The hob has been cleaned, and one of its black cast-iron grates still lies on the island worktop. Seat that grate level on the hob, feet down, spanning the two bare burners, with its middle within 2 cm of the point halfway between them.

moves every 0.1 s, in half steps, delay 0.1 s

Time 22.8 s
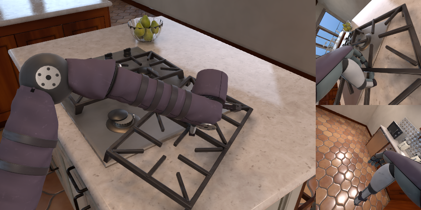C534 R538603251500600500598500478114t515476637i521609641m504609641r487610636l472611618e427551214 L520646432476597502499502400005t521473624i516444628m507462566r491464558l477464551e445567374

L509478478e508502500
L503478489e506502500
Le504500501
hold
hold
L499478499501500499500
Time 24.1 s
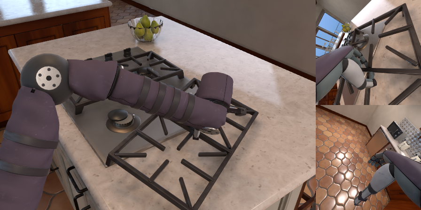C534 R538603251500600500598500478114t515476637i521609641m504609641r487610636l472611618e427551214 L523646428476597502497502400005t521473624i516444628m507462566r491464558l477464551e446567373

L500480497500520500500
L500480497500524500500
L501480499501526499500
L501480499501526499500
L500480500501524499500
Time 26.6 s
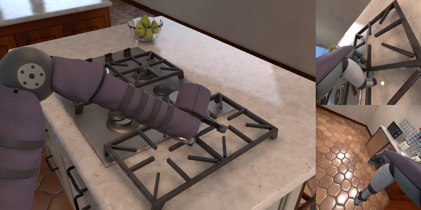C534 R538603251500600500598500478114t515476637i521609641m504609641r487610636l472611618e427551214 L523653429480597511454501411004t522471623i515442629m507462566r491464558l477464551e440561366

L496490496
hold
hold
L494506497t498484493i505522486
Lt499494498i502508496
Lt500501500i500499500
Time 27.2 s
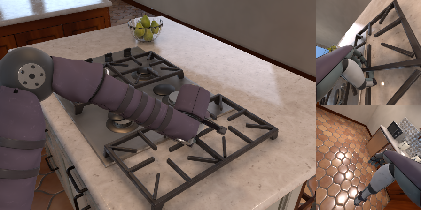C534 R538603251500600500598500478114t515476637i521609641m504609641r487610636l472611618e427551214 L523654429480597512453502412004t521471622i515442629m507462566r491464558l477464551e440561366

Lt500503501i500497500
Lt499506502i500495499
Lt495516500i499484494m500502506r500502505l501502505
Lt494522509i500474500m500501507r500502506l501504507
Lt492529512i500480501m500501507r500501508l501503507
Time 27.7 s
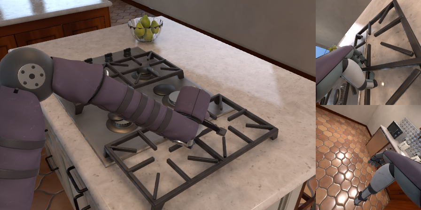C534 R538603251500600500598500478114t515476637i521609641m504609641r487610636l472611618e427551214 L523655429480597513453502412014t521478624i515435628m507463567r491464558l477465552e441562367

Lt495511507i500494504m500500507r500501507l500501506
Lt497500498i500505501m500501506r500502506l500500504
L499494499i500506501m500501505
L500470500t501496496m500501503r500501502
L500440500t501499499l500500501
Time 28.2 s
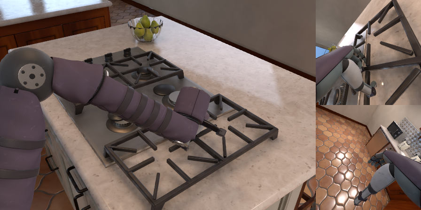C534 R538603251500600500598500478114t515476637i521609641m504609641r487610636l472611618e427551214 L523655429480597513453502412038t514496630i515420630m507465578r491468569l478468562e441562367

L494410503501496499500t502499500m500500501
L483400508500490497500
L460416522500478494500t501500500
L437446536499466493500t499500500
L420474547500458492500t499500500
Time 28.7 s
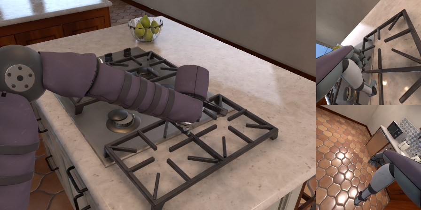C534 R538603251500600500598500478114t515476637i521609641m504609641r487610636l472611618e427551214 L521639430481597512458503409036t516494629i515421630m507465580r491468570l478468563e440557358

L413488551500456492500
L409496552500454492500
L409498552500454492500
L409500552500454492500
L410500551500456489500
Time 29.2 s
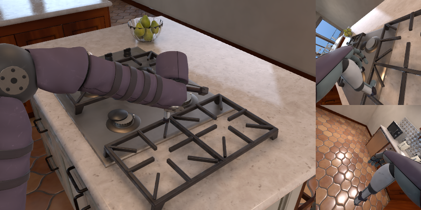C534 R538603251500600500598500478114t515476637i521609641m504609641r487610636l472611618e427551214 L503636441485599506490504401036t515494629i515421630m507465580r491468570l478468563e438555354

L410498551502456490500
L409498552502456490500
L409498552500454492500
L410500551499454490500
L410504548500456492500
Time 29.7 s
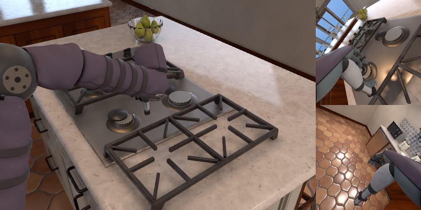C534 R538603251500600500598500478114t515476637i521609641m504609641r487610636l472611618e427551214 L484636452491600502524504403036t515494629i515421630m507465580r491468570l478468563e437555355

L413510548502456490500
L420518544500460492500
L430522537500464492500
L444522529500472494500
L461516521501480496500
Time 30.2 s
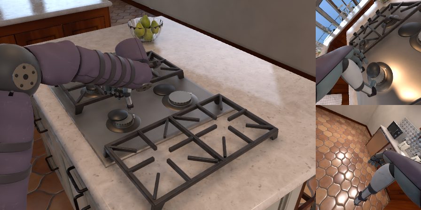C534 R538603251500600500598500478114t515476637i521609641m504609641r487610636l472611618e427551214 L467640462498600500553501415036t515494629i515421630m507465580r491468570l478468563e436557361

L477510511501488499500
hold
hold
L497498497500500500500
hold
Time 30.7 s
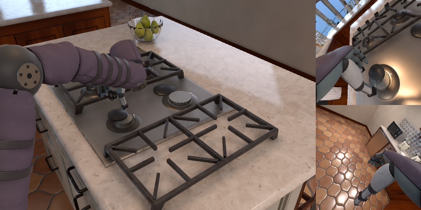C534 R538603251500600500598500478114t515476637i521609641m504609641r487610636l472611618e427551214 L462642465500600500561500421036t515494629i515421630m507465580r491468570l478468563e436559363

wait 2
Lt501503503i501496503m500500505
Lt502512508i503486508m499496524
Lt499521509i506477509m498465551
Lt497523506i506477507m499439553
Lt500517501i506487503m501433534
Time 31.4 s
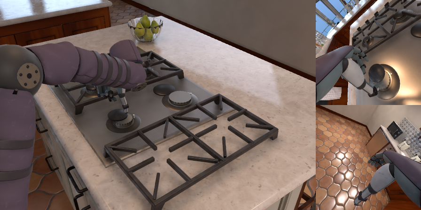C534 R538603251500600500598500478114t515476637i521609641m504609641r487610636l472611618e427551214 L462642465500600500561500421070t515511638i519402639m504449620r491468570l478468563e436559363

Lt501510499i504492501m502457510
Lm501481500
hold
L499500499
L497512491m500499500
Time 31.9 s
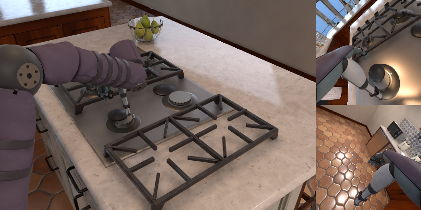C534 R538603251500600500598500478114t515476637i521609641m504609641r487610636l472611618e427551214 L462642465500600500561500421114t515524638i524390641m506391640r491468570l478468563e436559363

L499526484
L497538483
L499544487
L496542493
L497534497
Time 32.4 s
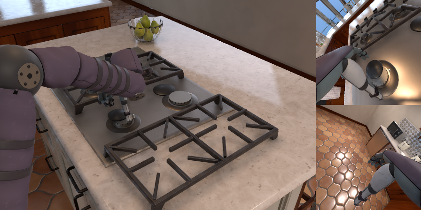C534 R538603251500600500598500478114t515476637i521609641m504609641r487610636l472611618e427551214 L462649463500600500561500421114t515524637i524390641m506391641r491468570l478468563e436559363

L497520497
hold
hold
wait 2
L503498497
L510498496
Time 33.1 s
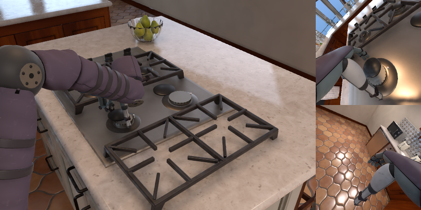C534 R538603251500600500598500478114t515476637i521609641m504609641r487610636l472611618e427551214 L462653463500600500561500421114t515524637i524390641m506391641r491468570l478468563e435560365

L513498493
L514498492
L511496489
L513496487
L510498487
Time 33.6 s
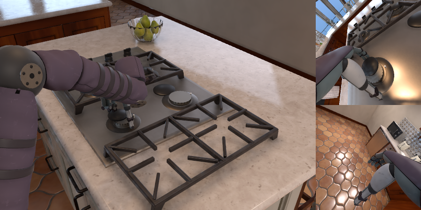C534 R538603251500600500598500478114t515476637i521609641m504609641r487610636l472611618e427551214 L465653462500600500561500421114t515524637i524390641m506391641r491468570l478468563e436560365

L510498487
L510498487
L512498486
L510498487
L509498489
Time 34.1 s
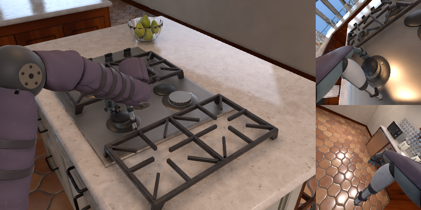C534 R538603251500600500598500478114t515476637i521609641m504609641r487610636l472611618e427551214 L467653459500600500561500421114t515524637i524390641m506390641r491468570l478468563e436559364

L506498492
L504498493
hold
hold
hold
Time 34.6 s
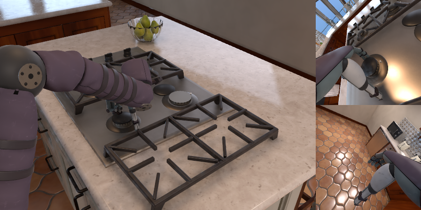C534 R538603251500600500598500478114t515476637i521609641m504609641r487610636l472611618e427551214 L469653458500600500561500421114t515524637i524390641m506390641r491468570l478468563e437559364

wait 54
L497476503
L498454510500502500500
L507432521501508504500
L515428527501518507500
L526436536501530513500e496506515
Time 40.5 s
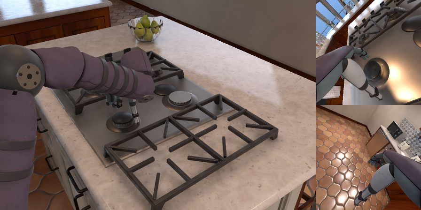C534 R538603251500600500598500478114t515476637i521609641m504609641r487610636l472611618e427551214 L470645460499600500559501419114t515524637i524390641m506390641r491468570l478468563e437559363

L532448539501538516500
L536466546504540518500
L540480550504542518500
L544494552504542518500
L543500553503542517500
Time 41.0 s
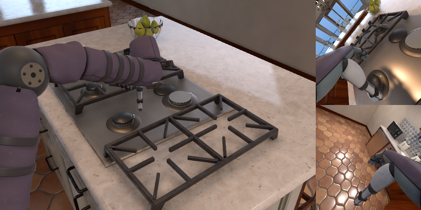C534 R538603251500600500598500478114t515476637i521609641m504609641r487610636l472611618e427551214 L477637470486599504533508406114t515524637i524390641m506390641r491468570l478468563e436561368

L544504552503542517500
L542504552504542518500
L542504552504542518500
L542504552504542518500e505542545
L543504553503542517500e505546545
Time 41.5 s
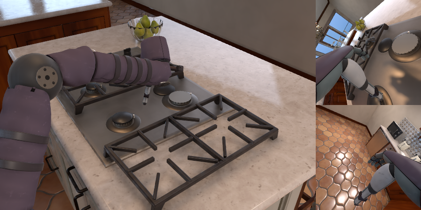C534 R538603251500600500598500478114t515476637i521609641m504609641r487610636l472611618e427551214 L486638482475596511501512401114t515524637i524390641m506390641r491468570l478468563e438569378

L542504552503542517500e506548544
L542504552504542516500
L542504552505544517500
L542508552505544517500
L540510550504542518500
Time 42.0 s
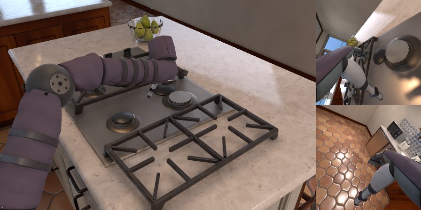C534 R538603251500600500598500478114t515476637i521609641m504609641r487610636l472611618e427551214 L495639494467592522468511406114t515524637i524390641m506390641r491468570l478468563e440579387

L539516549503542517500
L539518549503542517500
L537522547503542517500
L535524544504540516500
L529522536504534513500
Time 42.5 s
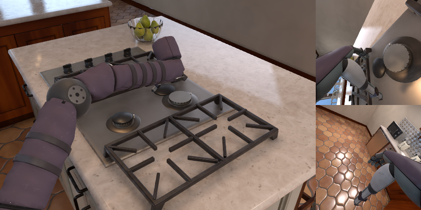C534 R538603251500600500598500478114t515476637i521609641m504609641r487610636l472611618e427551214 L504643506464587534439506421114t515524637i524390641m506390641r491468570l478468563e446592395

L519516529504526510500
L510508516
L501502507501506504500
hold
hold
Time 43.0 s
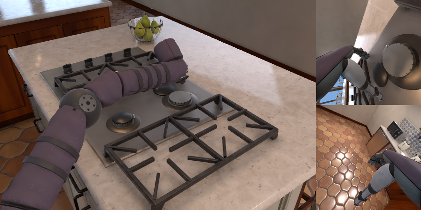C534 R538603251500600500598500478114t515476637i521609641m504609641r487610636l472611618e427551214 L508646511464584541428502431114t515524637i524390641m506390641r491468570l478468563e451601398

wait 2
Lm500501500
Li498500500m499515500
Li494500500m498548486
Li492500500m499566460
Lm501555445
Li497500500m502526456
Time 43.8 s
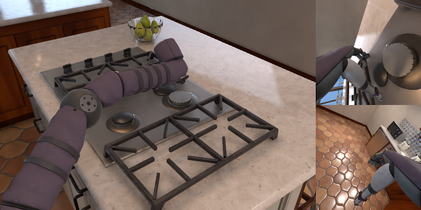C534 R538603251500600500598500478114t515476637i521609641m504609641r487610636l472611618e427551214 L508646511463584541428502431095t515524637i518390641m505439626r491468570l478468563e451601398

hold
Lm501501492
hold
hold
L493506504t500494502i500504500
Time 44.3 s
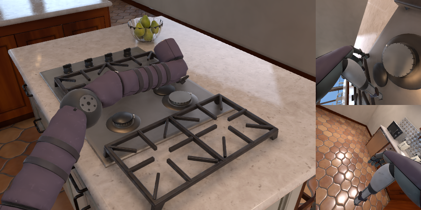C534 R538603251500600500598500478114t515476637i521609641m504609641r487610636l472611618e427551214 L508646511463584541428502431082t515524637i516390641m507465580r491468570l478468563e451601398

L486516511i500506500
L481526518
L480528519i499500500
L481528518i500502500
L484528512i500502500
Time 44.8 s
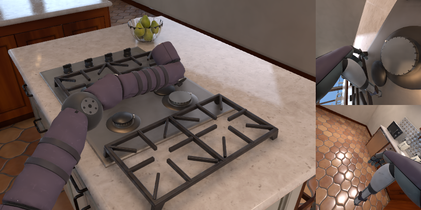C534 R538603251500600500598500478114t515476637i521609641m504609641r487610636l472611618e427551214 L505651514463584541428502431074t515518639i515395641m507465580r491468570l478468563e451604399

L489524508e491520508
L493522504
L496516501
L496512499
L496506499
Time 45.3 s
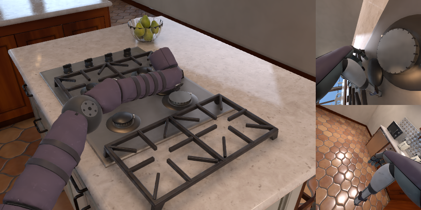C534 R538603251500600500598500478114t515476637i521609641m504609641r487610636l472611618e427551214 L504656516463584541428502431072t515518639i515397641m507465580r491468570l478468563e450607401

hold
hold
hold
L499500499499502501500t500495501i500505500
L500500497t500494501
L500500497497500503500t500494500
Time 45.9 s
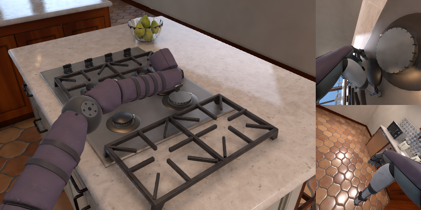C534 R538603251500600500598500478114t515476637i521609641m504609641r487610636l472611618e427551214 L504656516463584541428502431072t515518639i515398641m507465580r491468570l478468563e450608401

Li500505500
Lt501497500i501505500
Lt501495500i501506500
Lt501494500i501506500
Li501507501
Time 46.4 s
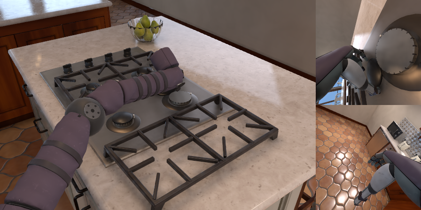C534 R538603251500600500598500478114t515476637i521609641m504609641r487610636l472611618e427551214 L504656516462584540428500431062t514511640i514403640m507465580r491468570l478468563e451609401

Lt501500500i501507501
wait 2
Li501505500
hold
Lt501495501i501504500
L493496496t501492501i501507500m500500498r500500498l500500498
L492492491t501491501m500500496r500500497l500500497
L489490489r500500496
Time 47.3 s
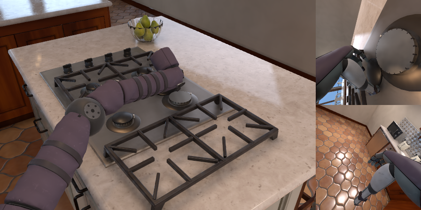C534 R538603251500600500598500478114t515476637i521609641m504609641r487610636l472611618e427551214 L504656516462584540428500431056t514507640i514408640m507465579r491468570l478468562e451609401

L486488483i501508500m500500497r500499497l500499498
L482490478i500508500m500500498l500499498
L481492474t500495500i500508500
L479496473t500495500i500506500r500500499
L482498473
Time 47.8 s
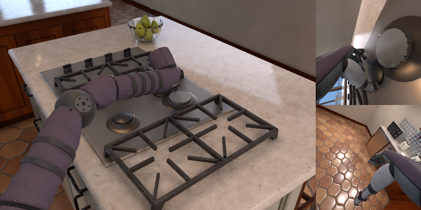C534 R538603251500600500598500478114t515476637i521609641m504609641r487610636l472611618e427551214 L501655513462583540428500431046t515501640i515415640m507465575r491467565l478467558e446602400

L483498477499500499500
L488498481
hold
L494498494
hold
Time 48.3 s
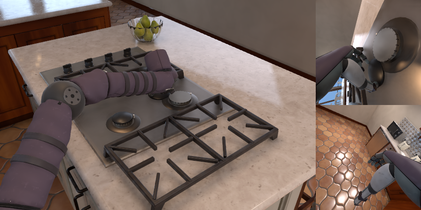C534 R538603251500600500598500478114t515476637i521609641m504609641r487610636l472611618e427551214 L499654509463584540428500431042t514498640i515417640m507465574r491467565l478467558e441595398

hold
L496488499494500494500t501501500i501500500
L494480500487498487500t501512500i500490501m500500502r500500502l500501502
L490472501483496480500t501523499i500478501m500500505r500501505l500501504
L487472498479494476500t500524497i500476500m500500505r500501505l500501504
L483474497478494474500i500484499
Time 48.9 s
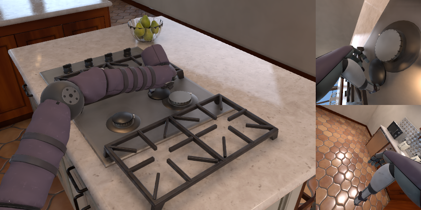C534 R538603251500600500598500478114t515476637i521609641m504609641r487610636l472611618e427551214 L498652509467588534428501430059t515509641i515406642m507465577r491467567l478468560e441595398

L479478495475494474500t500506498
L477482494476494476500
L479486495478494477500
L485492496486496483500
L492494497
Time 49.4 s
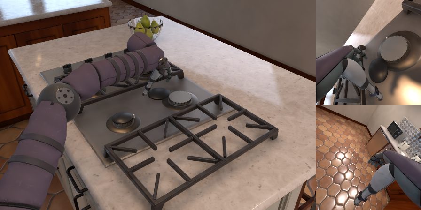C534 R538603251500600500598500478114t515476637i521609641m504609641r487610636l472611618e427551214 L496649507483597517432502427082t515525637i515391641m507465580r491468570l478468562e438598400

hold
hold
hold
Li501500500m499500505
Li504500500m499496524
Li507500500m498473549
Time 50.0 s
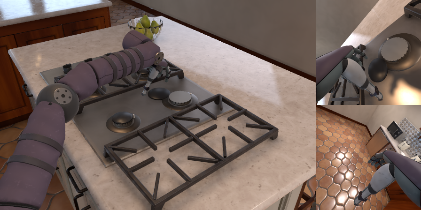C534 R538603251500600500598500478114t515476637i521609641m504609641r487610636l472611618e427551214 L495649507487598515432502426082t515525637i515391641m507465581r491468570l478468562e437598400

Li507500500m499439553
Li505500500m501437536
Lm502454511
Lm501478500
hold
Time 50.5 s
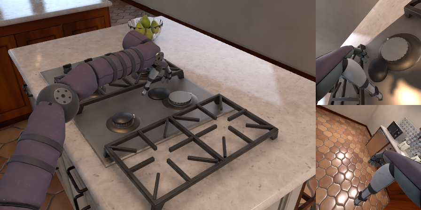C534 R538603251500600500598500478114t515476637i521609641m504609641r487610636l472611618e427551214 L495649507487598515432502426114t515525637i524391641m506400642r491468570l478468562e437598400

L499498499m500496500
L503508500497500500500
L507520504496500499500
L507530504494500494500
L504530504494500494500
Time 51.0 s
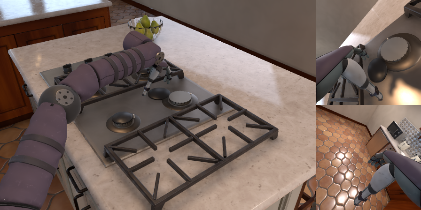C534 R538603251500600500598500478114t515476637i521609641m504609641r487610636l472611618e427551214 L496650507487598513433501426114t515525637i524391641m506390641r491468570l478468562e438600401

L497524500494500494500
L496514499494500494500
L490506493494500491500
L486502488494500491500e473498504
L479500481493498490500e459488504
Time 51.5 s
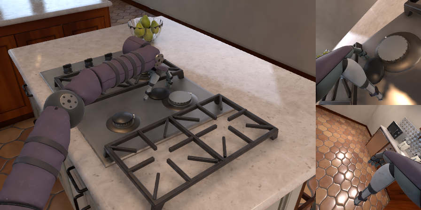C534 R538603251500600500598500478114t515476637i521609641m504609641r487610636l472611618e427551214 L496655507492599509433501426114t515525637i524391641m506390641r491468570l478468562e439604402

L476498478490496490500
L472498474492494491500
L471498473493492493500
L474496473494490494500
L475498474494488494500
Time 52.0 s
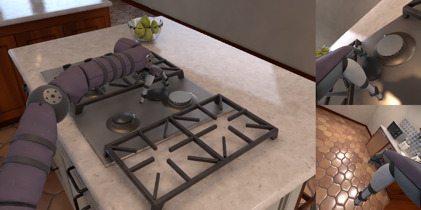C534 R538603251500600500598500478114t515476637i521609641m504609641r487610636l472611618e427551214 L492656503498600504435502424114t515525637i524390641m506390641r491468570l478468562e429599401

L481498477496490496500
L482500481499492499500
L487500487i500501500
L492498491500498500500
hold
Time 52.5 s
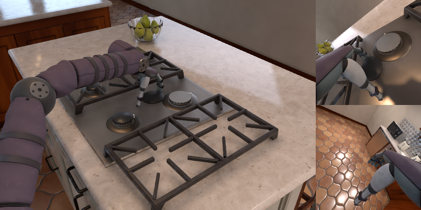C534 R538603251500600500598500478114t515476637i521609641m504609641r487610636l472611618e427551214 L488656499501600502440502420114t515525637i524390641m506390641r491468570l478468562e424592398

L496498496i500502500
hold
hold
hold
Lt500495502i500502501m500507500
Li500503501m500502500
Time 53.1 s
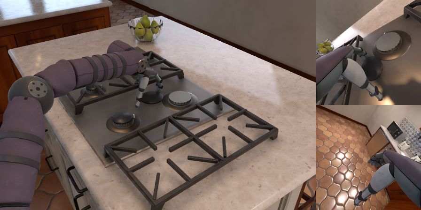C534 R538603251500600500598500478114t515476637i521609641m504609641r487610636l472611618e427551214 L488656498501600501441502420114t515525637i524391640m506390641r491468570l478468562e424591398

Lt500493502i500505501m500503500r500500499l500500499
Lt500494502i500506500m500503500r500499498l500500498
Lt500495502i500507500m500505500r500499497
Lt500496501i499506500m500505500l500499498
Lt500496501i500504500m500504500r500500498
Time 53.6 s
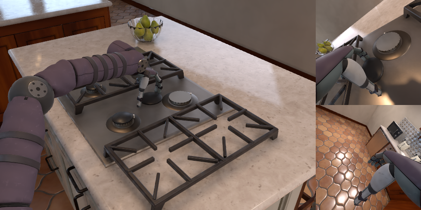C534 R538603251500600500598500478114t515476637i521609641m504609641r487610636l472611618e427551214 L488656498501600501441501420105t515516640i524397641m506396640r491467568l478468561e424592398

Lt500496501i500504500
Lm500502500
Lt500498500m500502500
Lt500498500i500503500
Lt500497500m500502500l500500499
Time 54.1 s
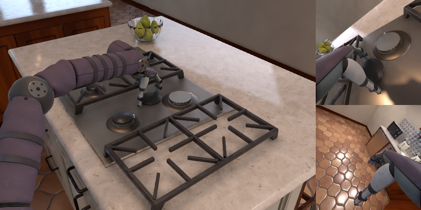C534 R538603251500600500598500478114t515476637i521609641m504609641r487610636l472611618e427551214 L488656498501600501441501420097t515512641i524401641m506400640r491467566l478467560e424592398

Lt500497500i500504500m500503500
Lt500497500r500500499
Lt500505498i500499500m500499500r500501504l500501504
Lt500506498
Lt500507498i500497500
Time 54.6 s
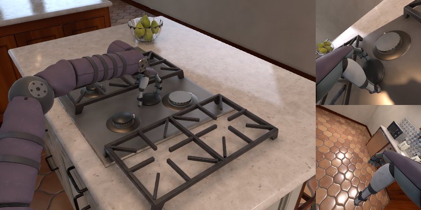C534 R538603251500600500598500478114t515476637i521609641m504609641r487610636l472611618e427551214 L488656498501600501440501420092t515510641i524404640m506403640r491467566l478467559e424592398

Lt500502500i500499500
Lt500493500i500505500m500505500
L501498501
L503500503t500494500i500505500m500505500
Lt500494500i500499500m500505500
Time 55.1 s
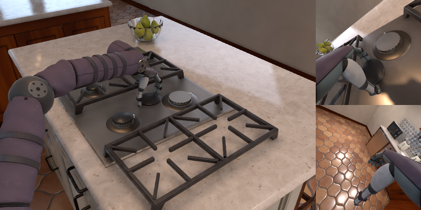C534 R538603251500600500598500478114t515476637i521609641m504609641r487610636l472611618e427551214 L488656498501600501441501420090t515510640i524405640m506405640r491468570l478468563e424592398

Lt500494500m500505500
Lm501500500
L499502499t500496501i499504500m500503500
Lt500495501i499506500m500504500r500499498l500500498
Li500506500m500506500r500499497l500500497
Lt500494500
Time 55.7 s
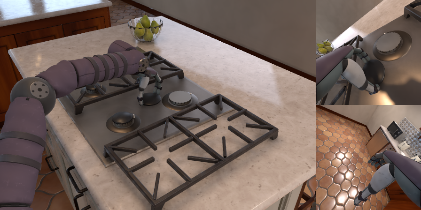C534 R538603251500600500598500478114t515476637i521609641m504609641r487610636l472611618e427551214 L488656499501600501440501420083t515506640i523407640m506408641r491467569l478468562e424592398

Lr500500498l500499498
Lr500500498
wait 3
L499500499
hold
L499498499
L499494499
L499490499
L499488499t500493500i499504500m500505499l500500499
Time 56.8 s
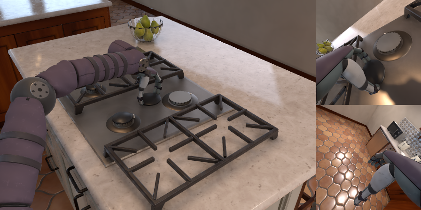C534 R538603251500600500598500478114t515476637i521609641m504609641r487610636l472611618e427551214 L488656499501600501441501420081t515504640i524408640m506409641r491467565l478467559e425592398

L499486499
L497484497t500494500i500504500m500505499
L497486497t500494500i500504500m500504500
Lt500494500i500505500m500504500
L499494499t500502500i500501500m500501501r500500502l500501502
